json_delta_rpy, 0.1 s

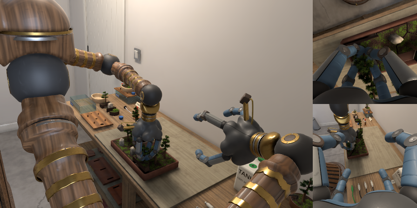R 532 -394 336, 23 91 -34, 63 -41 -66, 132, tips 0 -76 179, 76 0 179, 0 76 179, -76 0 179. L 481 -93 94, -2 7 -100, -45 89 7, 3, tips 0 10 179, 14 1 178, 1 -13 179, -9 0 179. Base. Camera -12 -808 690, 56 74 -38, 81 -58 6

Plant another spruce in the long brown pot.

{"left": {"position": {"x": 0.0, "y": 0.1, "z": -2.2}, "rotation": {"roll": 0.4, "pitch": 0.4, "yaw": 0.2}, "grip": 0.00}}
